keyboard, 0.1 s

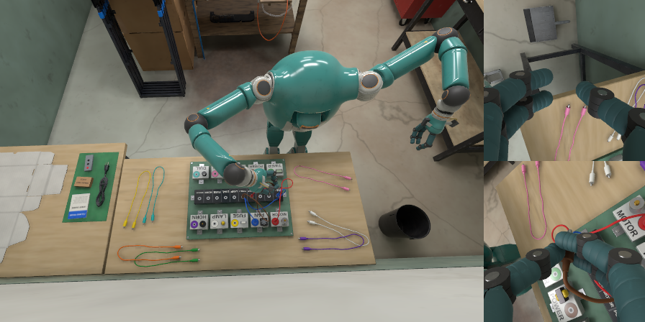R 123 878 256, 65 76 7, -36 39 -85, 0, tips 0 -8 143, 12 0 144, -12 14 147. L 750 887 439, 0 94 -33, -13 -33 -94, 21, tips 0 19 146, 12 -18 147, -12 -18 147. Base. Camera 1951, -1 93 38, 100 1 0

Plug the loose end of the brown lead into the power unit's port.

R> a6 f11 w8 i6 e4 j3
